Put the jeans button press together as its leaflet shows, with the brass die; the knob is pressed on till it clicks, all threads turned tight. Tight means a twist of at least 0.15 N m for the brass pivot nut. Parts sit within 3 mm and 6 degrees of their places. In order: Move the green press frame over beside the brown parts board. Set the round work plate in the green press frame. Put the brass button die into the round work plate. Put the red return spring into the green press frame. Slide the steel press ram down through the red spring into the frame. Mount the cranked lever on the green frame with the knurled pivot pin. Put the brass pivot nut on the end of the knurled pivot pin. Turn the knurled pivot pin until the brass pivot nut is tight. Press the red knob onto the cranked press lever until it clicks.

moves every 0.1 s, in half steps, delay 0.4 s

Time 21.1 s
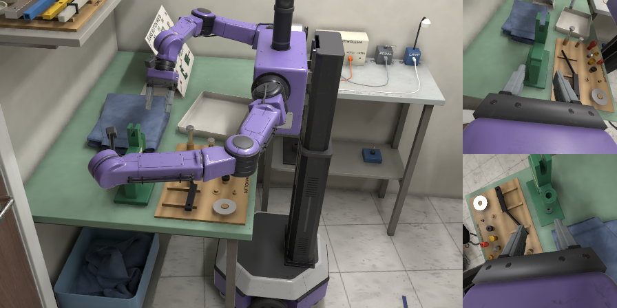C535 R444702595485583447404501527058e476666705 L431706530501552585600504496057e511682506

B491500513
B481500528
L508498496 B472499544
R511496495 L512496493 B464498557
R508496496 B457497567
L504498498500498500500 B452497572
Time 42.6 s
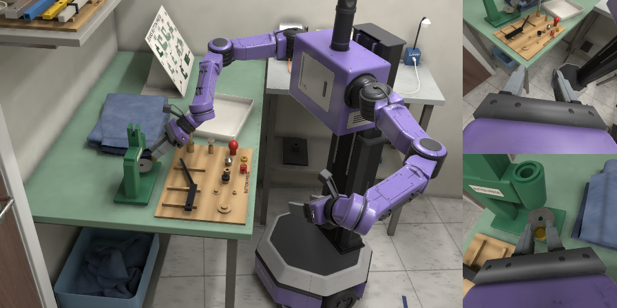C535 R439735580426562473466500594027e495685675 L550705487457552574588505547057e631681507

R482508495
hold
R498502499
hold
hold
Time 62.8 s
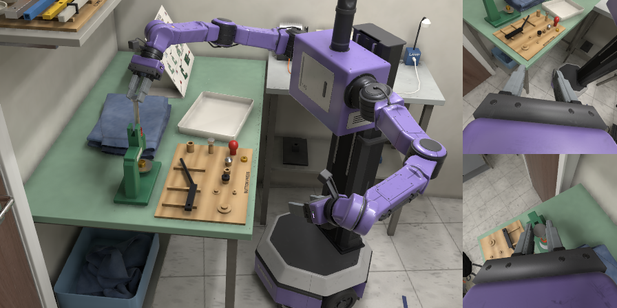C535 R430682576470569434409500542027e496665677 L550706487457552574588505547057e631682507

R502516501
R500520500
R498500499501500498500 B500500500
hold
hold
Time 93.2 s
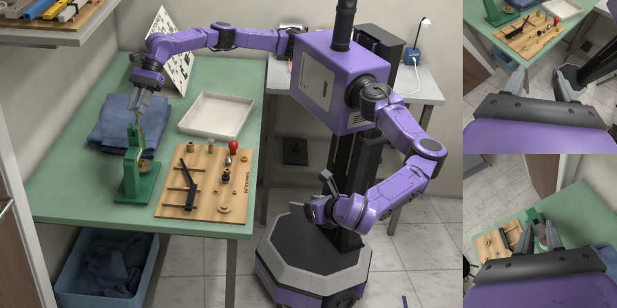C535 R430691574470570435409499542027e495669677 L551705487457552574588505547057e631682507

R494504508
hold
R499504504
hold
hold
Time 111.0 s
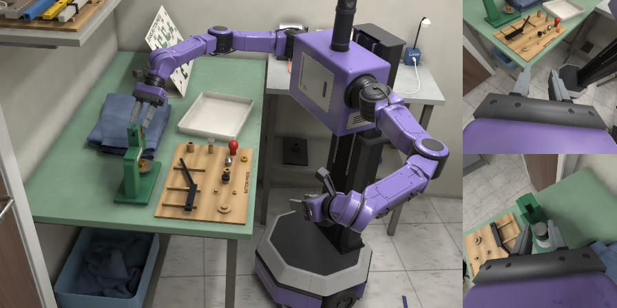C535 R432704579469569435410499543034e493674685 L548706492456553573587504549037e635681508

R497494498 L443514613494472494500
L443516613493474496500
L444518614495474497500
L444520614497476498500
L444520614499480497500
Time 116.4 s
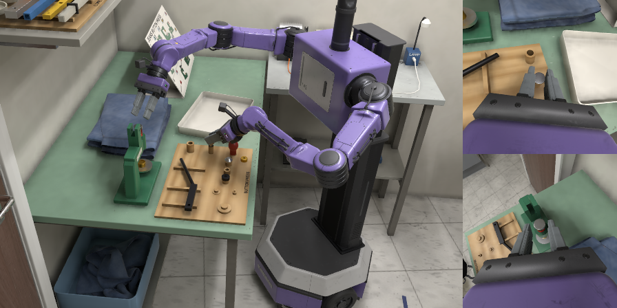C535 R432699581468569435410499544034e493672688 L486739610430561537547500588022e576704523

R572490483508492496500 L500444500
R592508471513490492500 L503438499e494476494
R604538457518484491500 L512442501501502506500
R605560445520478492500 L524454504502502511500
R602576439519474493500 L544472510502502518500
R598582434518472495500 L561486520502502526500
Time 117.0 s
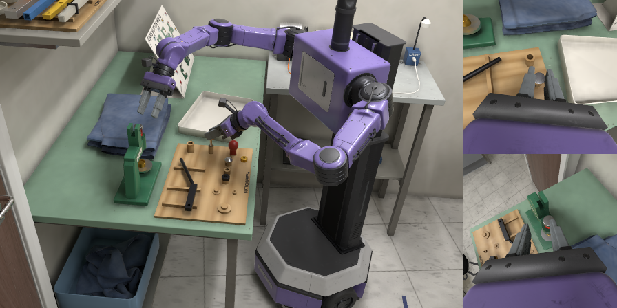C535 R442698579471572436408499540040e494670689 L486731610430562537547500588022e575700523

R594584433512472496500 L568494524500502529500
R586586433508474496500 L566492528500502529500
R573588438504476498500 L553488526499500523500
R556584449501482498500 L539486521500500517500
R533570462500488500500 L523490513
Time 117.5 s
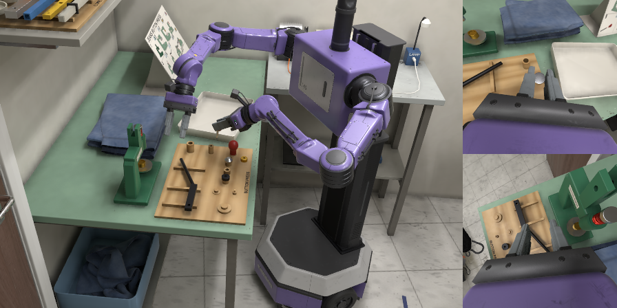C535 R464714566486581443403499523040e494672679 L496725613423551538548506588022e580702520

R517554475498494499500
R507532486
hold
hold
hold
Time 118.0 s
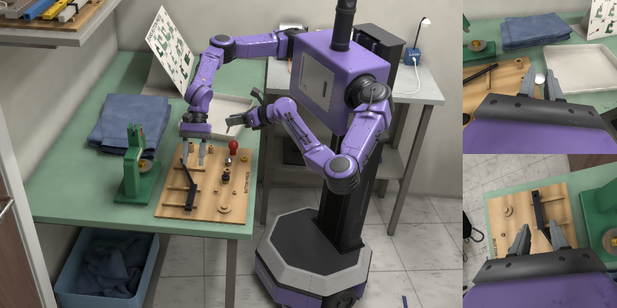C535 R476730556494582443401500510040e496680669 L504723617417542538547512588022e583706519

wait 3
R499518494
R496538488502498501500
R497560483
R496566481 L500500500
R497560483
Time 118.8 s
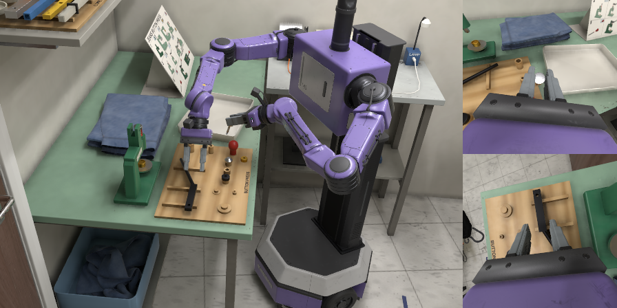C535 R476733555494582443400500510040e496681668 L504723617417542538547512588022e583706519

R498550489
R500530493
hold
hold
R500500500
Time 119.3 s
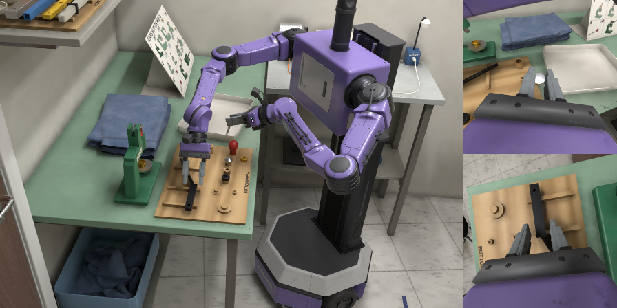C535 R475745551495582443400500509040e499688663 L504723617417542538547512588022e583706519

hold
R499500502500500500460
hold
R500500500
hold
hold
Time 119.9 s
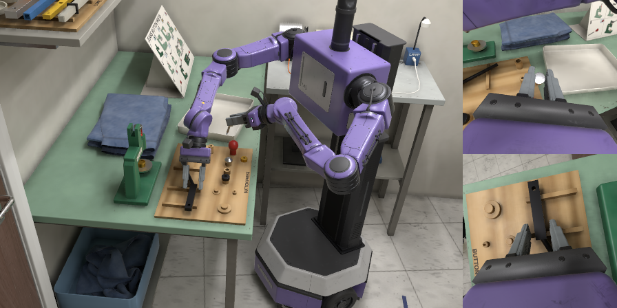C535 R475747551495582443400500509035e499689662 L504723617418542538547512588022e583706519

hold
R500480500 L494492491506496499500
R497458501501500503500 L486484481512492496500
R487428505498500513500 L476474467522486493500
R475406515499502526500 L473468458527482492500e521502490
R459398528497502537500 L469464453532478488500e521504490
R447398539498500542500 L470464451536476486500
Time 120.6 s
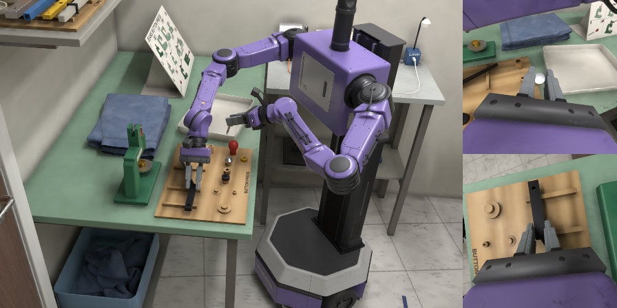C535 R475746551495582443400500509022e499688662 L503722616417541538546511588022e584705519

R439406548499500545500 L470464451539476485500
R437412554500500546500 L470464451539476485500
R442418557500498546500e492458562 L471464449539478485500
R445424560500498546500e495462562 L474464449539478485500
R451430561502498547500 L476466450537478484500
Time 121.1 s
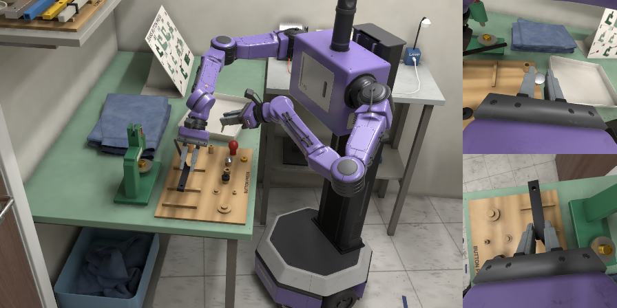C535 R468727556476578442403478510022e496675671 L497715607415540535532487594022e588706517

R456436562505498547500 L476466450538478483500
R462442559506498545500 L479466449538478483500
R467446555506498545500 L480468448538478483500
R472450549505498547500 L481468449538476483500
R473452544505500547500 L481470449538476483500
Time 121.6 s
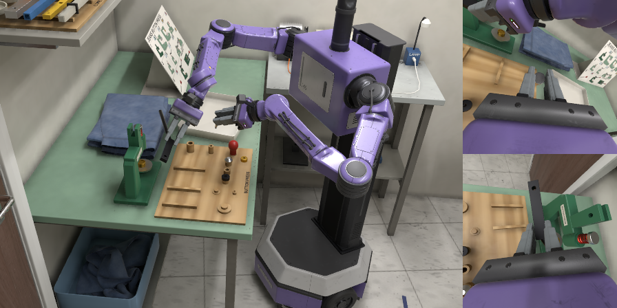C535 R455711568451565442416446509022e495665684 L491708596414540532513456589022e591705515

R473456540505502547500 L481470449538476483500
R474458535503504546500 L481470449536476483500
R477462528503504546500 L484472448536476483500e506482492
R476466525502504543500 L486472449536476483500e503478492
R474468521502504543500 L486476452537474481500e500474493
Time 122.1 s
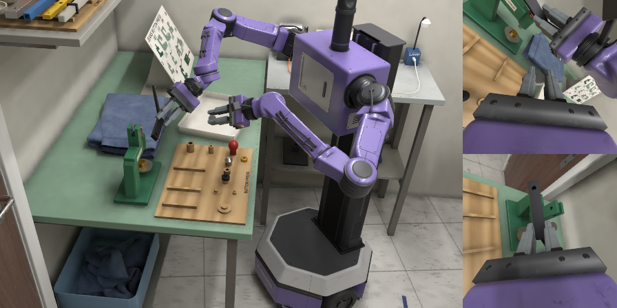C535 R448700579432547443440420506022e496660693 L487701584414542530492432572022e593704514

R473474518501506542500 L485476454537474481500e501472491
R471480514500506539500 L486480457535474480500e497474493
R472488510500506536500 L488482458534474482500
R469498506499506533500 L488484461534472482500
R470508501500506532500 L489486463534470482500e495478497
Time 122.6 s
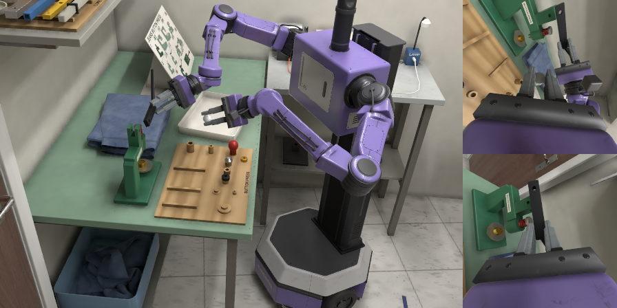C535 R442692585419523446469405505022e496659696 L483696573415546526470417547022e594700512

R472518498500504524500e491532477 L488488468533470484500e492476497
R477522494499502519500 L487492472533470484500
R487518498 L488496475531470482500
L487496479531470482500
R500500500 L488498482531468482500
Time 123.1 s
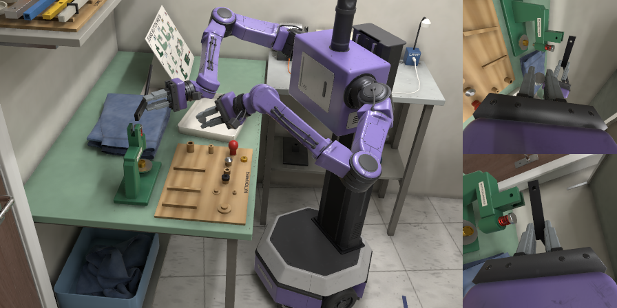C535 R435691586413501450495400507022e495663692 L480692564417551521452414516022e592695512

L488500485532468485500
L486502488532466485500
L484504492530466484500
L485506494530466484500
L482508498530468484500
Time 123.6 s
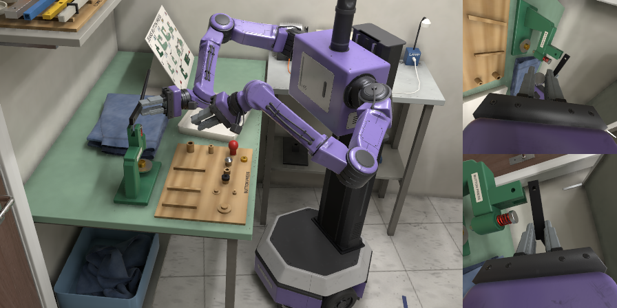C535 R432695586413496451501400507022e494667690 L477691559419557515441421483022e588694513

L483508500531468487500
L480510501531466487500
L481512504529466486500
R502498501501500503500 L479514505529466486500
L478514507529466486500
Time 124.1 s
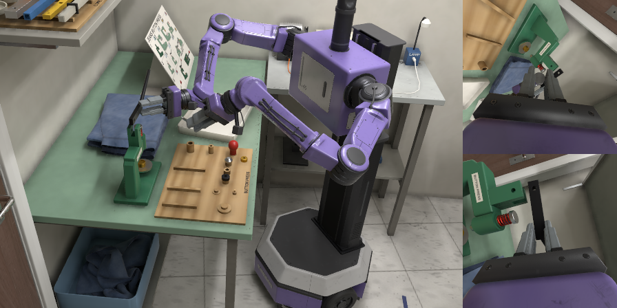C535 R432695586413496451500400507022e494667690 L474693557423563510441436451022e582694516

L477514509531464487500
L474514509531464487500
L473516511531466487500
L469518513529466489500
L468520515528466487500
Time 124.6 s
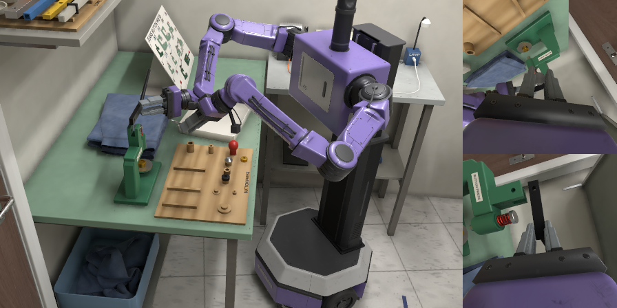C535 R432695586413496451501400507022e494667690 L469696558428569506452456424022e575694520

L466520515528468487500e458512544
L463518516527470489500
L461518515524472490500
L459518514520476492500
L461514512516482494500
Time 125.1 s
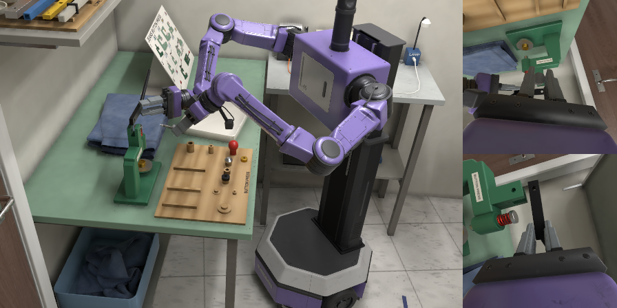C535 R432695586413496451501400507022e494667690 L462700561434575504471479406022e567694527

L464512510512486496500
L477506506
hold
hold
L502498501502500501500
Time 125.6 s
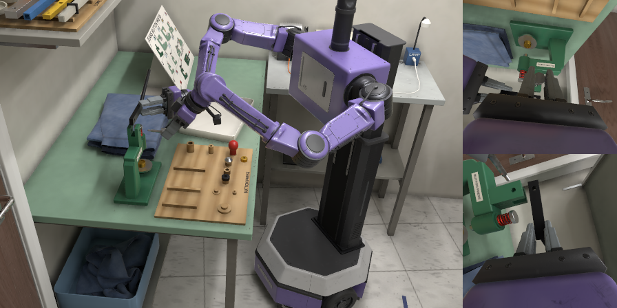C535 R432695586413496451501400507022e494667690 L453704563439579505488497401022e559695537

hold
hold
hold
hold
hold
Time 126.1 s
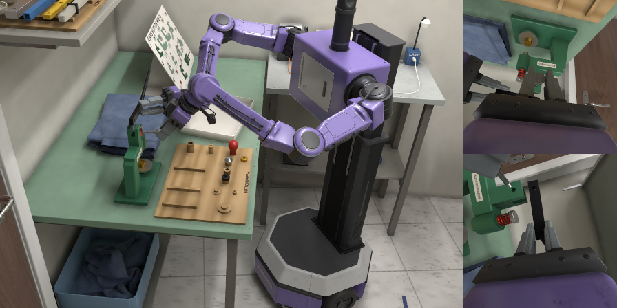C535 R432695586413496451501400507022e494667690 L451705564439579505491500400022e558695538

hold
hold
R502496501 L503498499
R503494499 L503496499
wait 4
R502500501500500500500
R502506501499500497500
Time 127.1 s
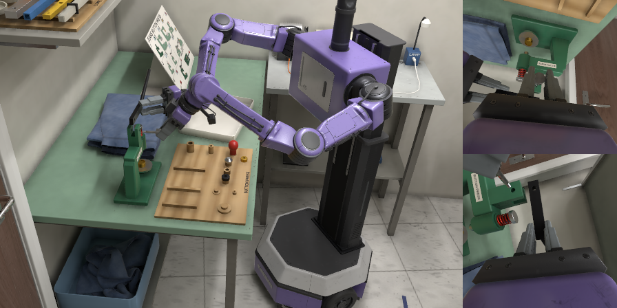C535 R433694586413496451501400507022e494666690 L451705564439579506491500400022e558695538

R502510501
R503508499499502497500
R503504499
R503502499
R502504501
R502508501
R502510501
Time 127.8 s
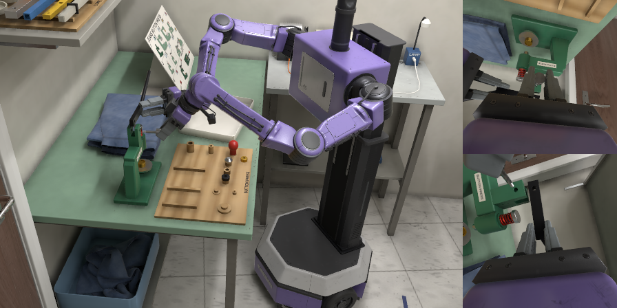C535 R433696586413497451499400507022e494667690 L451705564439579506491500400022e558695538

R502510501502500501500
R500508500
R500506500504500501500
R502506501506500499500
R502506501507500500500
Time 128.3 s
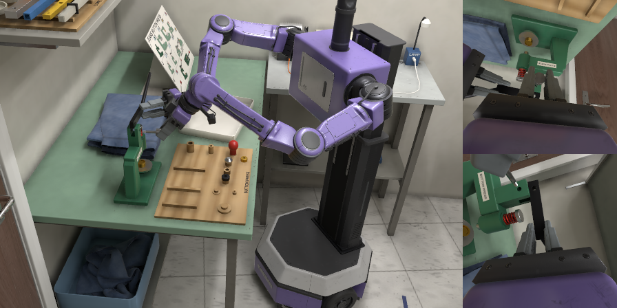C535 R433698586413498451499400507022e494668689 L451705564439579506491500400022e558695538

R502504501507500500500
R502504501
R502506501504500501500
R502508501
R500510500
